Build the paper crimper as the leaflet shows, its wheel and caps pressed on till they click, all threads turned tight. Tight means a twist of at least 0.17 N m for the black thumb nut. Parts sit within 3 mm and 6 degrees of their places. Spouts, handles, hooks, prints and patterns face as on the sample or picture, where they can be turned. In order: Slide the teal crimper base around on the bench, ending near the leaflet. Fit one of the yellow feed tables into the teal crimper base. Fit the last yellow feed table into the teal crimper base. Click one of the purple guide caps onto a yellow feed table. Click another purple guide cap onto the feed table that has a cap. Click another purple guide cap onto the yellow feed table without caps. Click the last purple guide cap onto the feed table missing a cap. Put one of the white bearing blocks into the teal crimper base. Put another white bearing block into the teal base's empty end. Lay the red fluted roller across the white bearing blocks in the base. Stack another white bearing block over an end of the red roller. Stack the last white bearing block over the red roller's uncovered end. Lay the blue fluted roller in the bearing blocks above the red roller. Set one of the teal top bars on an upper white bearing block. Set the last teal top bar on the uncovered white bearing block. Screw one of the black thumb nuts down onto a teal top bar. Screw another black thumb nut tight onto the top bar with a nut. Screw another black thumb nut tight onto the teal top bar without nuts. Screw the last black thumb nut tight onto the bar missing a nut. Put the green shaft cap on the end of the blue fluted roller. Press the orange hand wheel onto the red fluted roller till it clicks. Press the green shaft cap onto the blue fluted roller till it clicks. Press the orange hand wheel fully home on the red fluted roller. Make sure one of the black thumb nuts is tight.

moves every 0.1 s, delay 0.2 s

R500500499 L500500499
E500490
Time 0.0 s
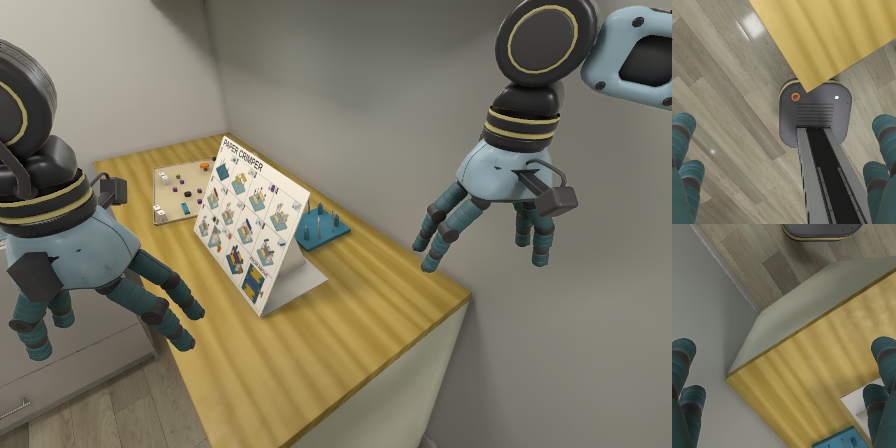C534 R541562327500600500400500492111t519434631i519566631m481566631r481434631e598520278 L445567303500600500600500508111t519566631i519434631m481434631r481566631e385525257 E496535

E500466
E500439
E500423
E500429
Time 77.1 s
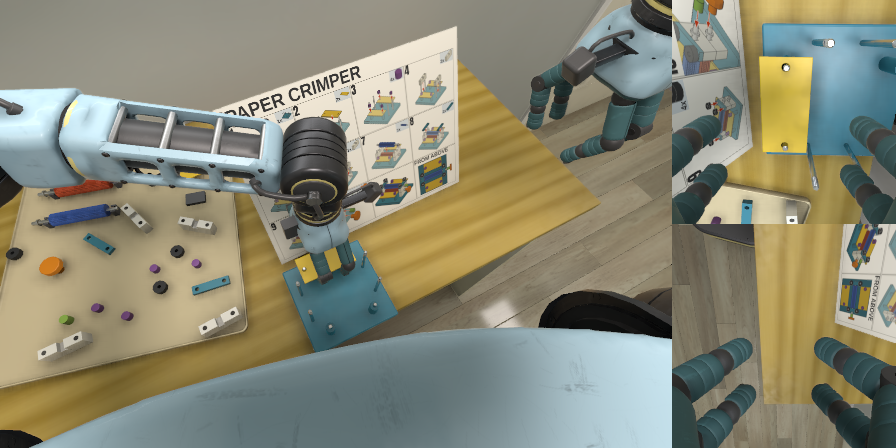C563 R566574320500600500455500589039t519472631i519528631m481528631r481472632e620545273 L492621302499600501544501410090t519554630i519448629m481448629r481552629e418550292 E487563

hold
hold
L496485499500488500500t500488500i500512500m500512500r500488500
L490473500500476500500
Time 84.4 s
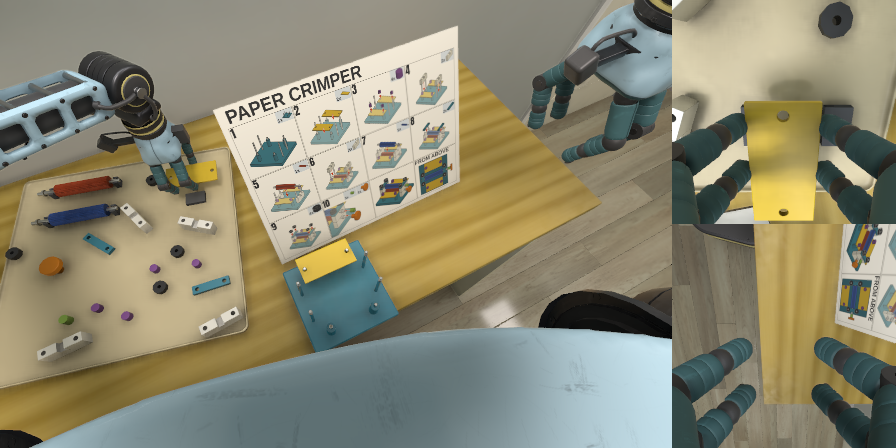C563 R566574320500600500455500589039t519472631i519528631m481528631r481472632e621545273 L423634344499600501483499599043t519529631i519470631m481470631r481530631e395557278 E487563

L538489437499551500500
L539489438499551500500
L542489440498551499500
L546489442498551499500
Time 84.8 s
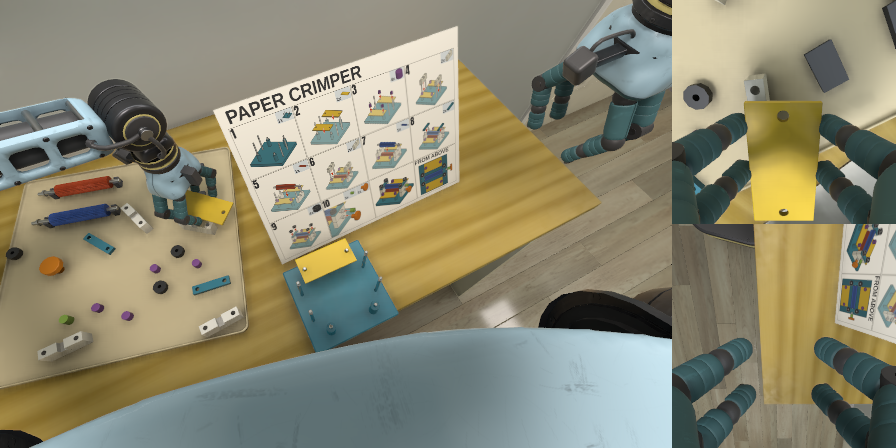C563 R566574320500600500455500589039t519472631i519528631m481528631r481472632e620545273 L434631326499600501536499593043t519529631i519470631m481470631r481530631e387553270 E487563

L550489446498551500500e505493508
L553489450499551500500e512493516
L556489454499551500500
L559489458499551500500
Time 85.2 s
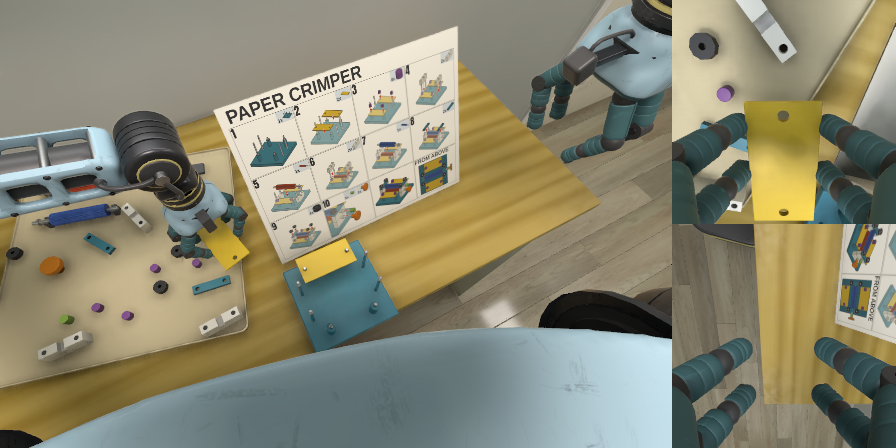C563 R566574320500600500455500589039t519472631i519528631m481528631r481472632e621545273 L448628309500600501579500562043t519529631i519470631m481470631r481530631e386552269 E487563

L562489462499551499500
L564489466499550499500
L566489470499550499500
L567489474499550500500
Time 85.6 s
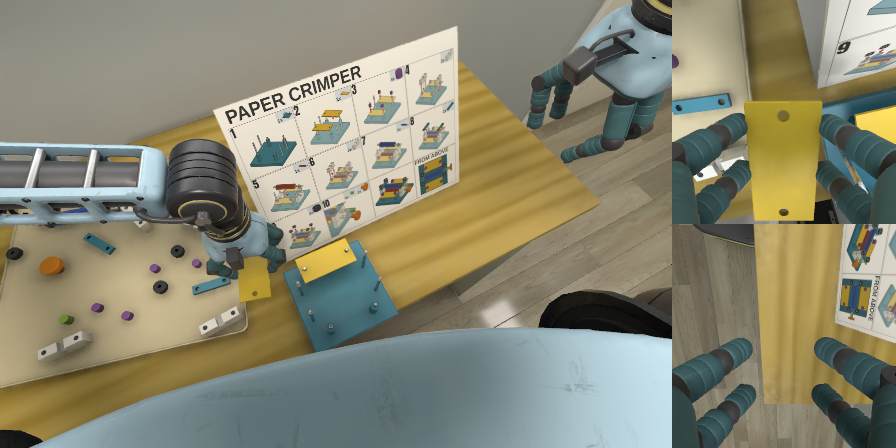C563 R566574320500600500455500589039t519472631i519528631m481528631r481472632e620545273 L467624296499600500599500512043t519529631i519470631m481470631r481530631e393550277 E487563

L568489477500550499500
L568489478500551499500
L568491478500550499500
L567494478500550499500
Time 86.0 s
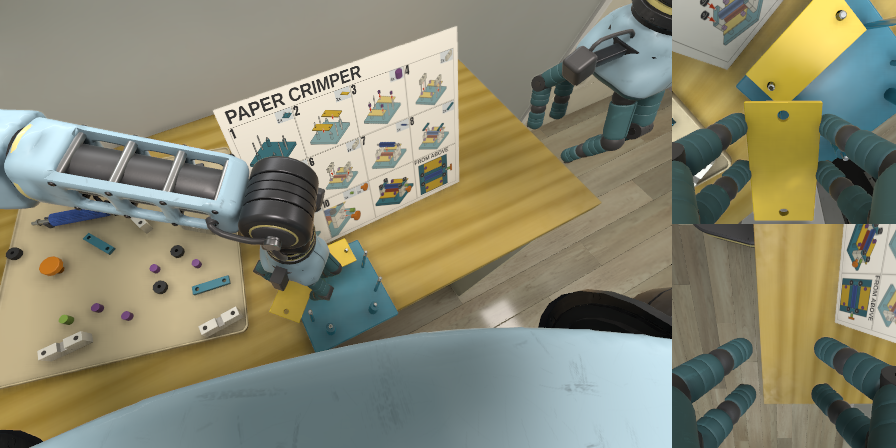C563 R566574320500600500455500589039t519472631i519528631m481528631r481472632e620545273 L487621289499600500592501460043t519529631i519470631m481470631r481530631e410550288 E487563

L559504481500546499500
L547513485500540499500
L529514490500528499500
L515510494
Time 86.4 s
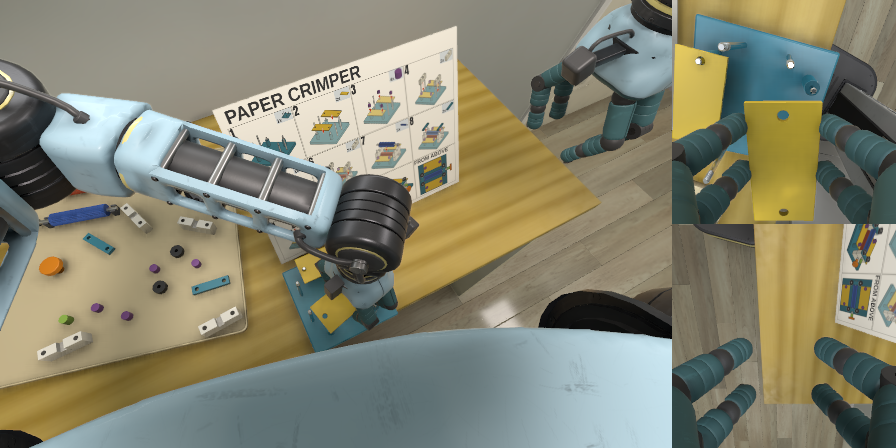C563 R566574320500600500455500589039t519472631i519528631m481528631r481472632e620545273 L507620283499600500559501420043t519529631i519470631m481470631r481530631e431550294 E487563

hold
hold
hold
hold
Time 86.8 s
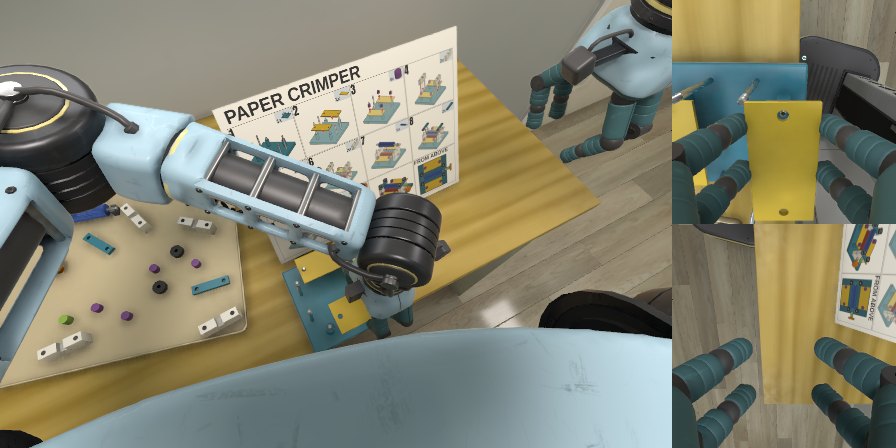C563 R566574320500600500455500589039t519472631i519528631m481528631r481472632e620545273 L512623281500600500543500410043t519529631i519470631m481470631r481530631e439552295 E487563

L493504497500500499500
L488509494500501499500
L486516494
L489520495
L493521496
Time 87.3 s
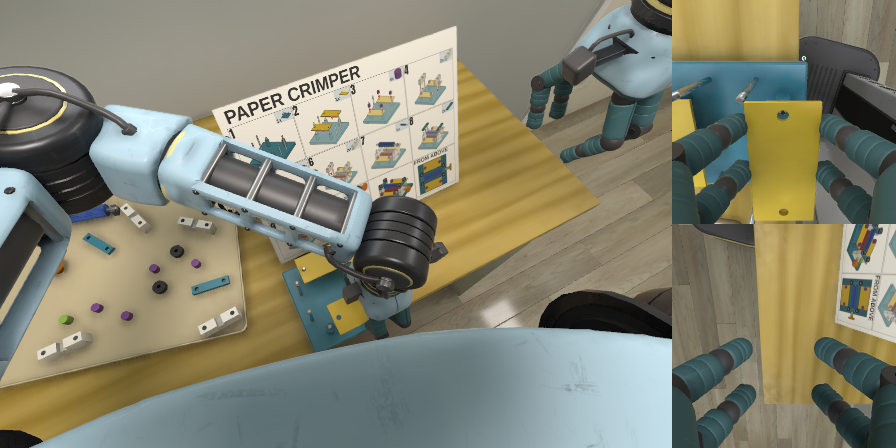C563 R566574320500600500455500589039t519472631i519528631m481528631r481472632e620545273 L512624281500600500543500410043t519529631i519470631m481470631r481530631e437553295 E487563

L496518497
L498514498
L499510499
hold
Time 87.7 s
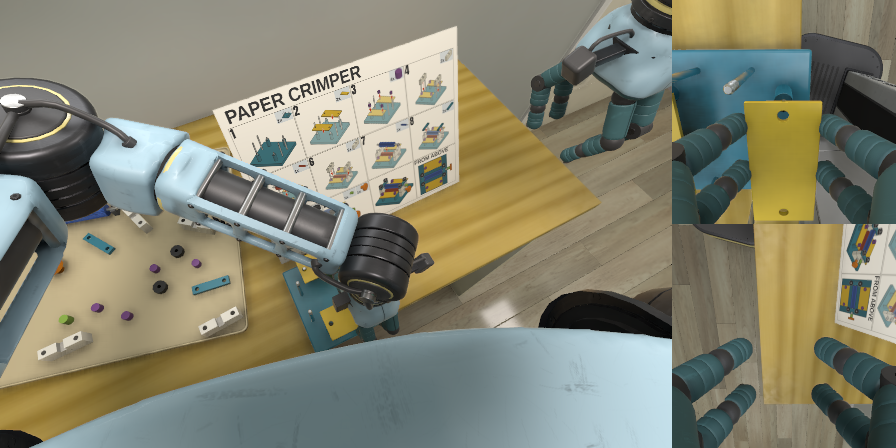C563 R566574320500600500455500589039t519472631i519528631m481528631r481472632e620545273 L509630280501600500542500409043t519529631i519470631m481470631r481530631e436555295 E487563

hold
hold
hold
L499501498
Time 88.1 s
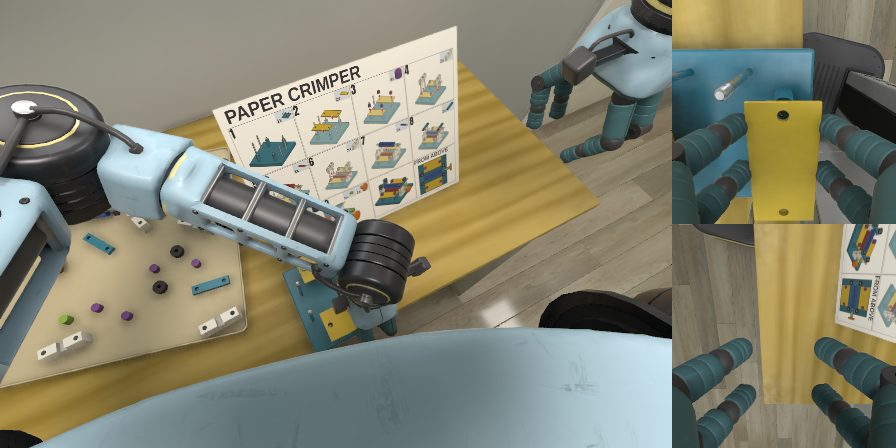C563 R566574320500600500455500589039t519472631i519528631m481528631r481472632e620545273 L509633280501600500542500409043t519529631i519470631m481470631r481530631e436556294 E487563

L499502498
L498503498
L499504499
L499505499
L499506499
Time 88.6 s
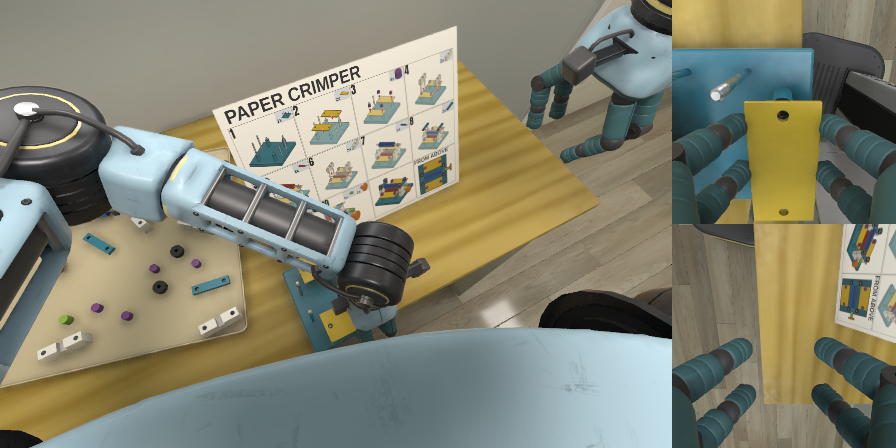C563 R566574320500600500455500589039t519472631i519528631m481528631r481472632e620545273 L508634280501600500542500409043t519529631i519470631m481470631r481530631e436557294 E487563

L499507499
L499506499
L499505499
hold
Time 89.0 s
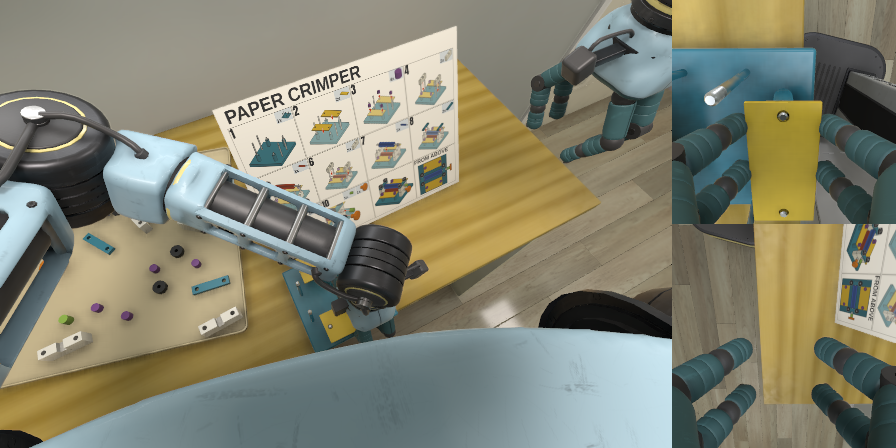C563 R566574320500600500455500589039t519472631i519528631m481528631r481472632e620545273 L508636280501600500542500409043t519529631i519470631m481470631r481530631e437558294 E487563

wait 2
Lt500494499i500511498m500510498r500490498
Lt500498499i500504499m500504499r500497499
Lt500501500i500499500m500499500r500501500
Lt500503500i500497500m500497500r500503500
Lt500505500i500495500m500495500r500505500
Lt500506500i500494500m500494500r500506500
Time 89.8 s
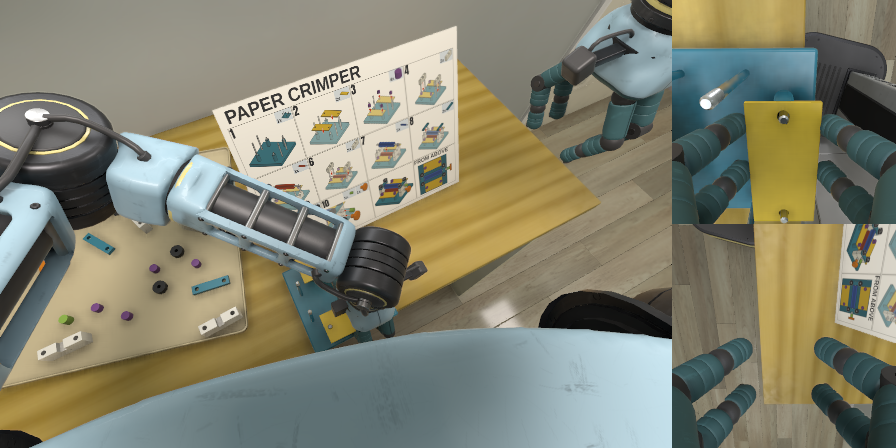C563 R566574320500600500455500589039t519472631i519528631m481528631r481472632e620545273 L508637280501600500542500409046t519530631i519468631m481469631r481531631e437558294 E487563

Li500497500m500496500r500504500
Lt500502500m500498500
L499497499
L499486499
L497473499t500494500i500506500m500506500r500494500
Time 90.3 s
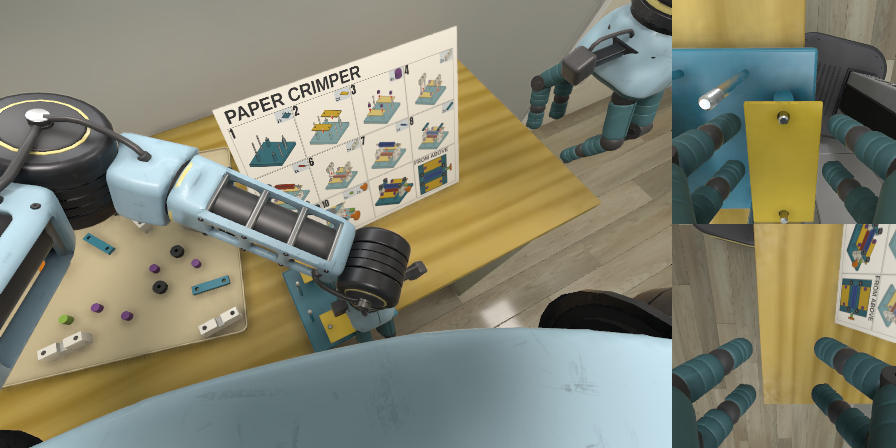C563 R566574320500600500455500589039t519472631i519528631m481528631r481472632e620545273 L508637280501600500542500409056t519536631i519464631m481464631r481536631e437558294 E487563

L489459502500498501500t500488500i500512500m500512500r500488500
L477452505499496502500t500488500i500512500m500512500r500488500
L461458510499494502500t500495500i500505500m500505500r500495500
L446471513499493502500t500496499i500507498m500507498r500493498
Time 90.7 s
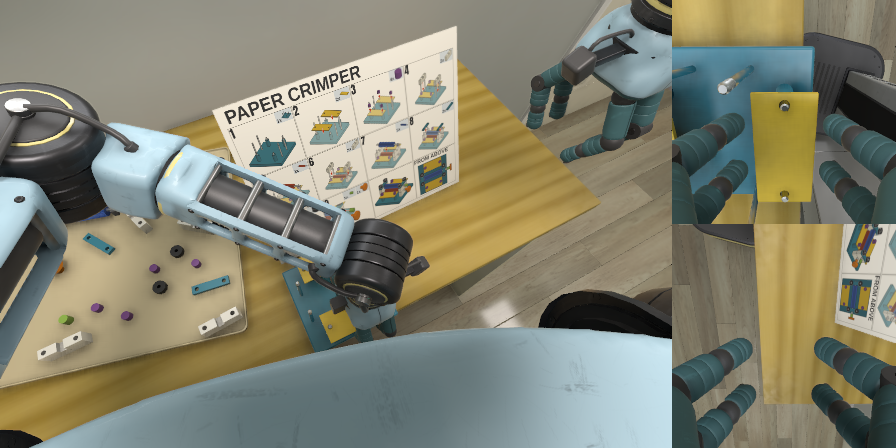C563 R566574320500600500455500589039t519472631i519528631m481528631r481472632e620545273 L508631280501600500543500410046t519531631i519468631m481468631r481532631e435555294 E487563

L436486516499493502500t500496500i500505500m500505500r500495500
L431496517499493502500t500497500i500505499m500505499r500496499
L429501518499493502500i500502501m500502501r500498501
L429504518499493502500t500498499i500504499m500504499r500496499
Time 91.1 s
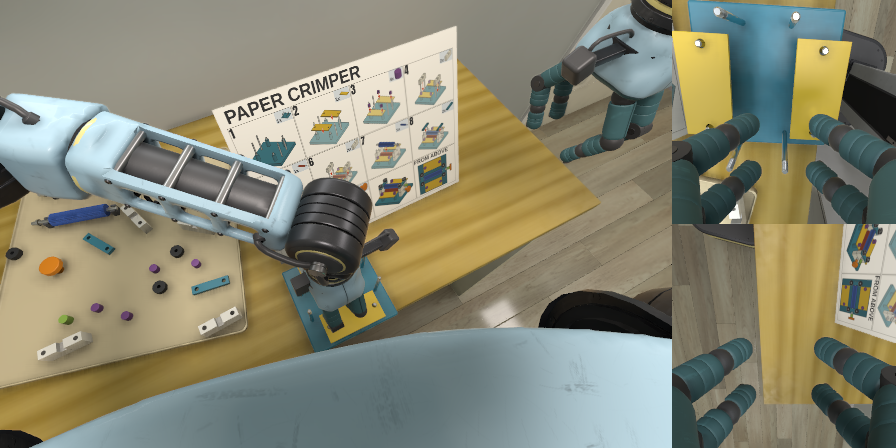C563 R566574320500600500455500589039t519472631i519528631m481528631r481472632e620545273 L494620283499600499549500413029t519523631i519477631m481477630r481523630e420548292 E487563

L429505518499493502500t500501500i500499500m500499500r500501500
L428505518499493503500t500500501i500499500m500499500r500501500e446493459
L428505518499493503500t500500501r500501501e450494456
L428505518499493503500e456495455
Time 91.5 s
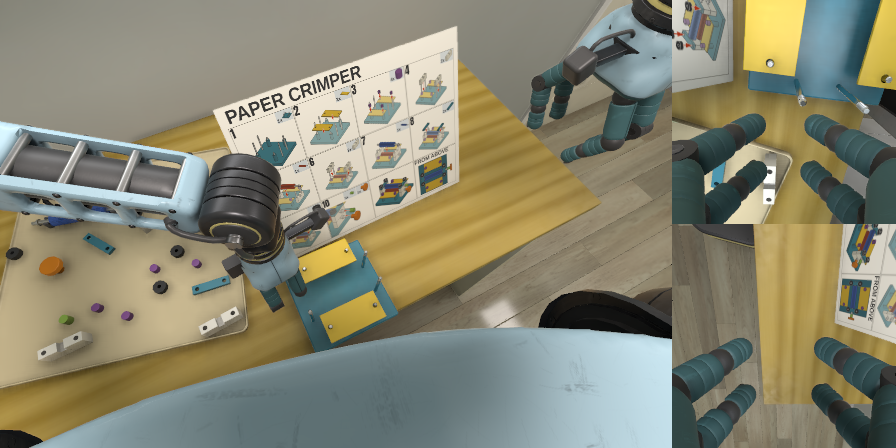C563 R566574320500600500455500589039t519472631i519528631m481528631r481472632e620545273 L473621289498600498555499416024t519521630i519480631m481480630r481520630e400547283 E487563

L428506518499493502500e460497453
L428508517499493502500
L432517516499493502500
L438526515499494502500
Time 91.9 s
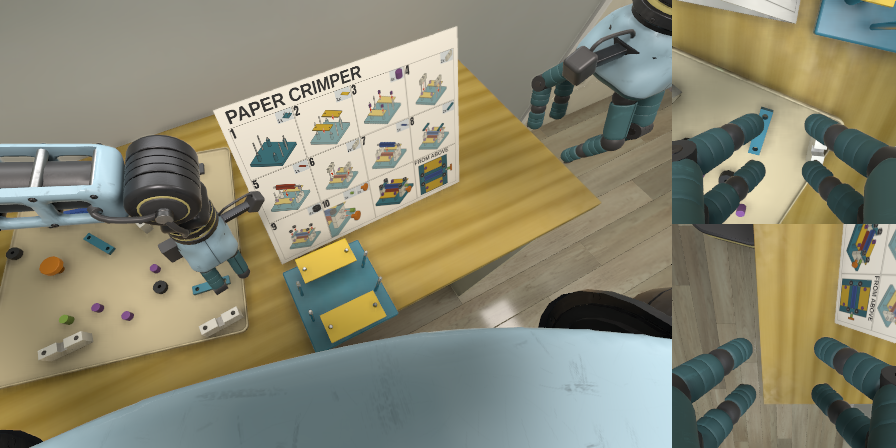C563 R566574320500600500455500589039t519472631i519528631m481528631r481472632e620545273 L451622295496600497561500421026t519521631i519479631m481479631r481521631e386545269 E487563

L453536511499494502500
L469539507499495502500
L484531502
hold
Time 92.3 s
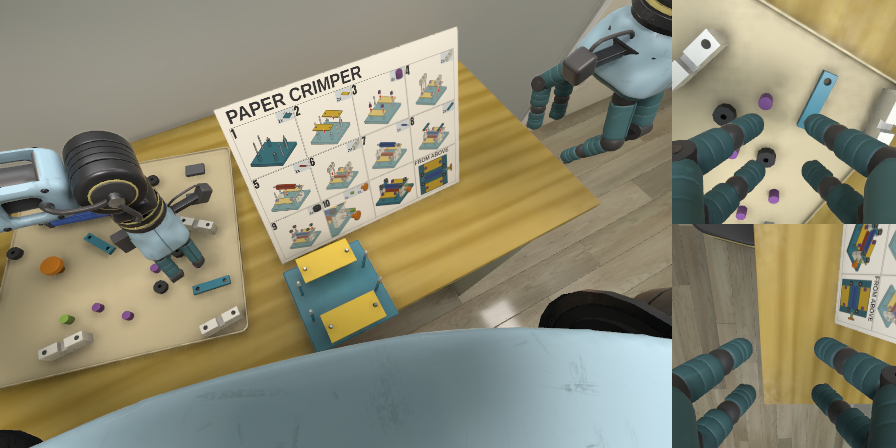C563 R566574320500600500455500589039t519472631i519528631m481528631r481472632e621545273 L432629300496600495566499425026t519521631i519479631m481479631r481521631e379547258 E487563

hold
hold
hold
hold
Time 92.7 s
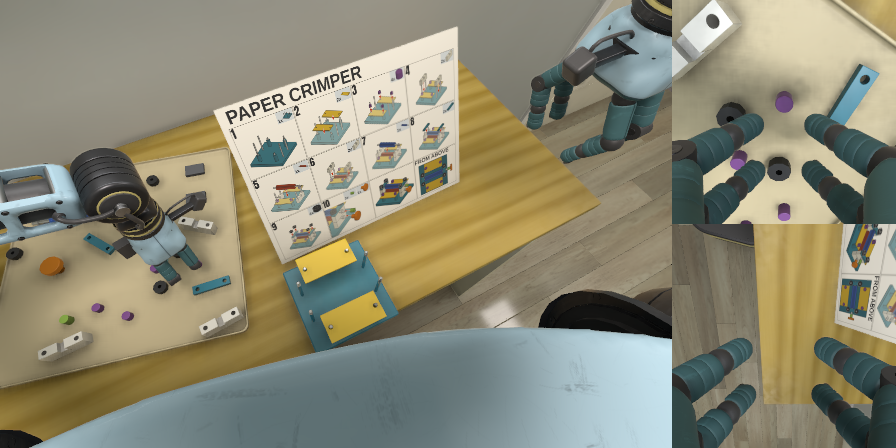C563 R566574320500600500455500589039t519472631i519528631m481528631r481472632e620545273 L428636301494600494568499427026t519521631i519479631m481479631r481521631e379550258 E487563

hold
hold
L500500500
hold
L500500500
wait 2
L500506499
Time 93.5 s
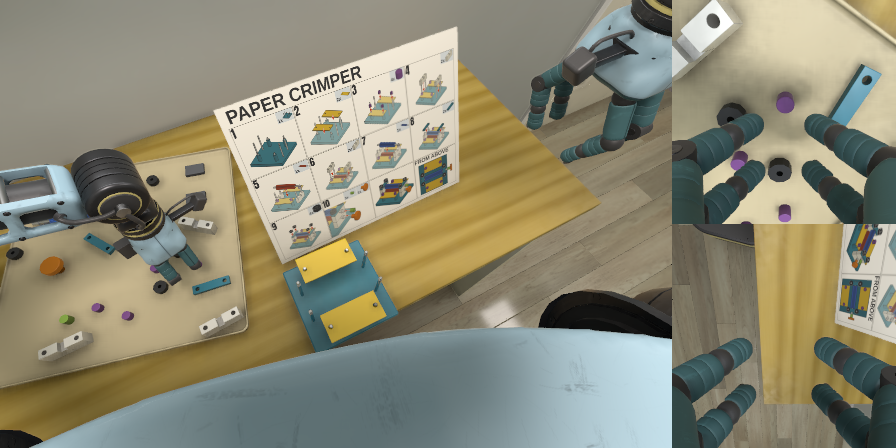C563 R566574320500600500455500589039t519472631i519528631m481528631r481472632e620545273 L428637301494600494568500427026t519521631i519479631m481479631r481521631e379550258 E487563

L501513498
L501520498
L501523499
L500519499
L500513499t500495500i500504500m500504500r500495500
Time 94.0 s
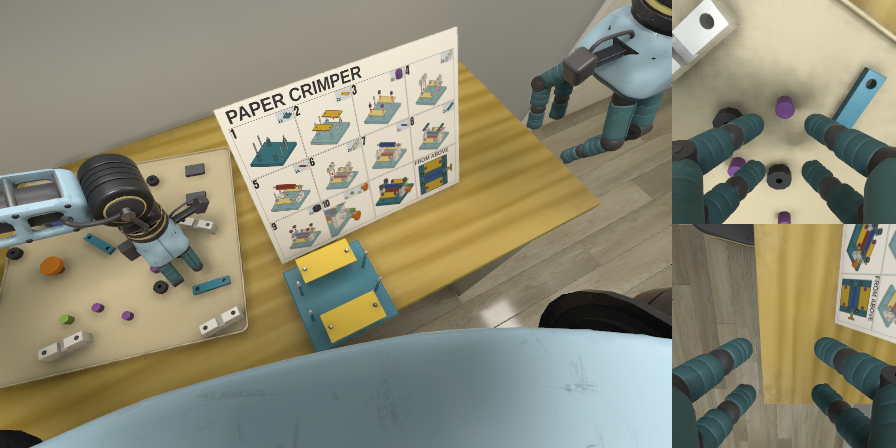C563 R566574320500600500455500589039t519472631i519528631m481528631r481472632e620545273 L428640301494600494568500427026t519521631i519479631m481479631r481521631e379552259 E487563

L499507499
L499504499t500494500i500504500m500504500r500495500
Lt500494500i500504500m500504500r500495500
Lt500494500i500504500m500504500r500495500
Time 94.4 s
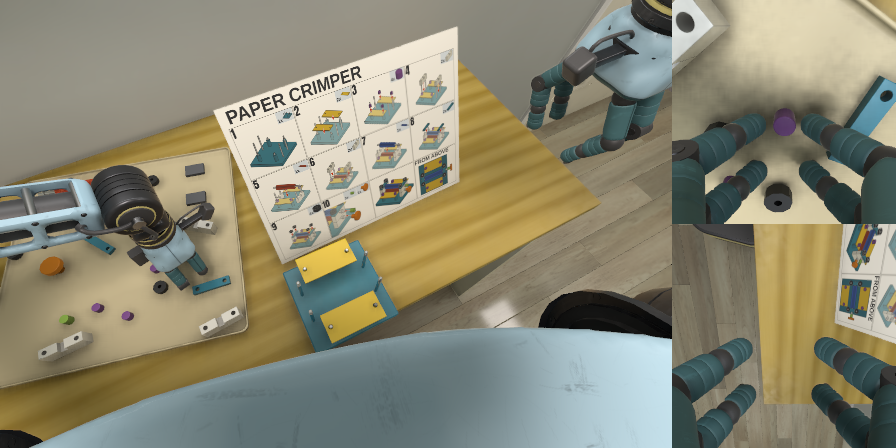C563 R566574320500600500455500589039t519472631i519528631m481528631r481472632e620545273 L428645301494600494568500427020t519518631i519481631m481481631r481518631e380554260 E487563

Lt500494500i500504501m500504501r500495500
Lt500498499i500499500m500504500r500495500
Lt500499499i500499500m500504500r500495500
Lm500505500r500495500
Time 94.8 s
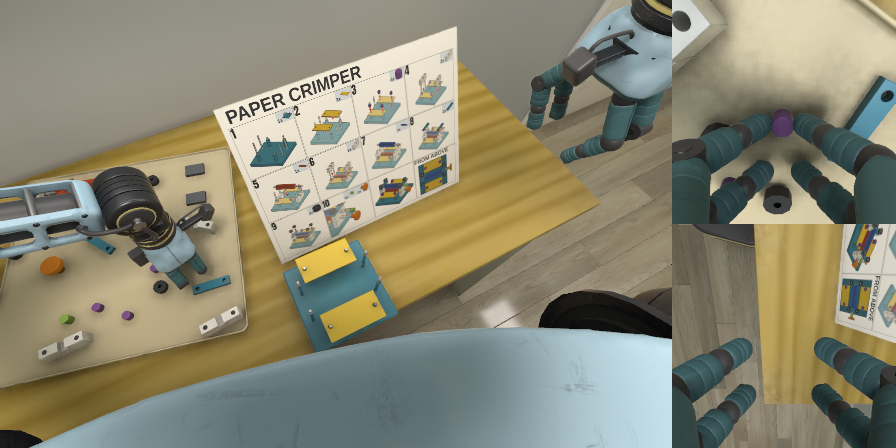C563 R566574320500600500455500589039t519472631i519528631m481528631r481472632e620545273 L428645301494600494568500427012t519513632i519484631m481485631r481512631e380554261 E487563

L500499499m500505500r500495500
L502489499m500505500r500496500
L506477499500501501500m500505500e500487502
L522468500500505501500t500497499i500505498m500504498r500495498
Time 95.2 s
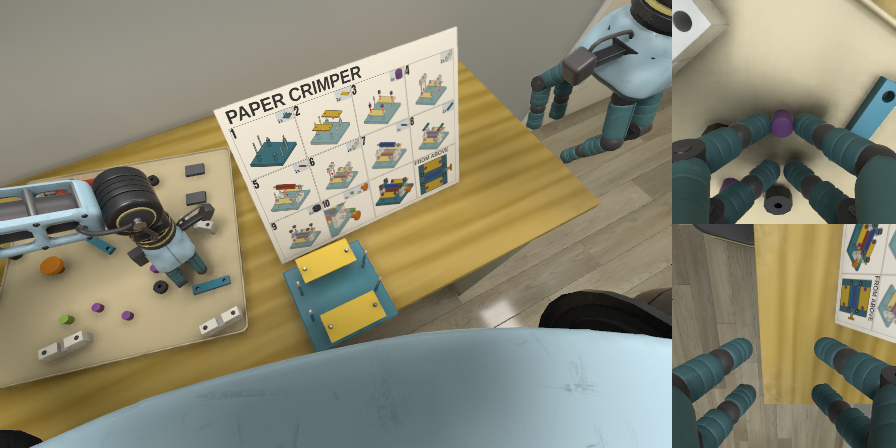C563 R566574320500600500455500589039t519472631i519528631m481528631r481472632e620545273 L428645301494600494568500427013t519513631i519484631m481490631r481507631e380554260 E487563

L539466501500510500500t500492497i500513496m500511495r500488494
L555471502500513500500t500488494i500520491m500517490r500482489
L563477503500515500500t500488494m500518490r500481489
L567481503500515500500t500488495i500519492
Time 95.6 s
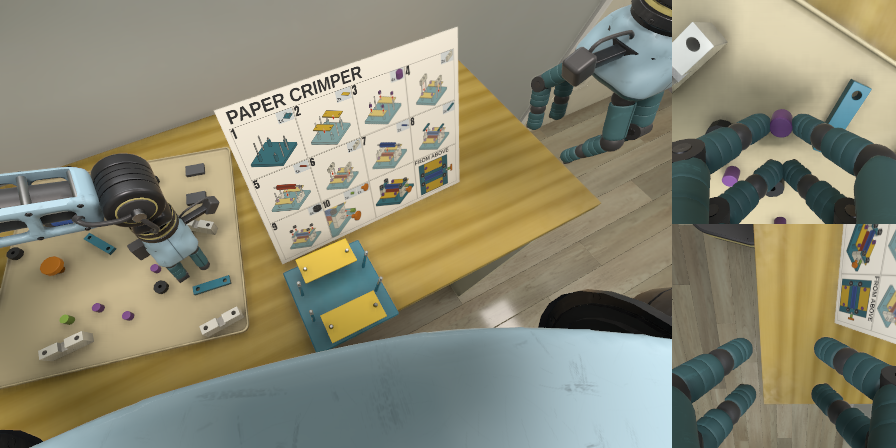C563 R566574320500600500455500589039t519472631i519528631m481528631r481472632e621545273 L434638302494600495565500424011t519512631i519485631m481493631r481505631e382550263 E487563

L569483503500516500500
L570483503500516499500
L570484503500516499500
L570484502500516499500e554497535
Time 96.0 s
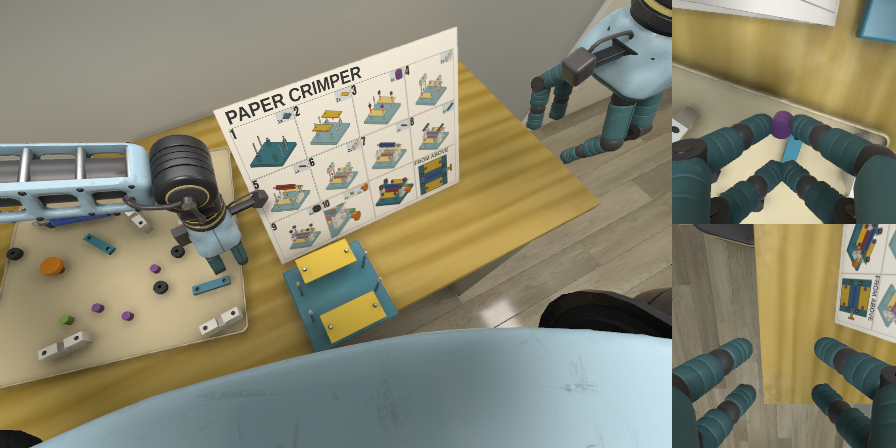C563 R566574320500600500455500589039t519472631i519528631m481528631r481472632e620545273 L453631303492600496552500415009t519510630i519485631m481494630r481504631e392549276 E487563

L569484502500516499500
L569486503500516499500
L567490502500515499500
L557500501500514499500
